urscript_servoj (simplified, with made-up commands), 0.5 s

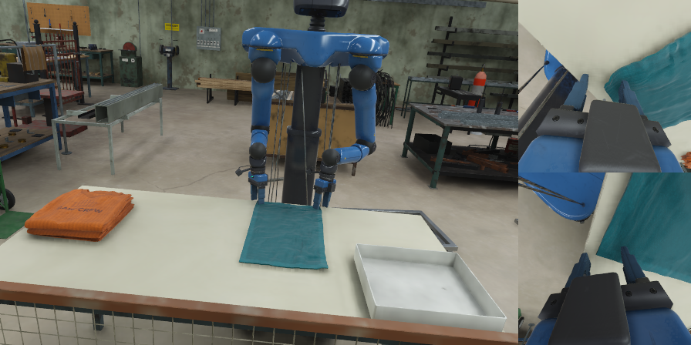R joints -3 -36 130 3 -87 -120, 238 -195 24, 11 6 -99, 84 53 12, 58. L joints -38 -29 126 1 -90 85, 240 90 24, 9 -8 -99, 73 -67 12, 58. Torso joints 713. Base. Camera 1819 -109 736, -94 -5 -35, -8 99 6
right: servoj([-0.0473, -0.6361, 2.2678, 0.0581, -1.5214, -2.0867])
right: rq_move(98)
left: servoj([-0.6566, -0.5065, 2.2065, 0.0117, -1.5790, 1.4814])
left: rq_move(99)
set_torso([0.713])
set_base([0.000, 0.000, 0.0000])

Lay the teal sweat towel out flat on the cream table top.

right: servoj([0.0139, -0.6774, 2.3133, 0.0524, -1.5498, -2.1463])
left: servoj([-0.6484, -0.5552, 2.2605, 0.0104, -1.6013, 1.4734])
set_base([0.000, 0.000, 0.0003])
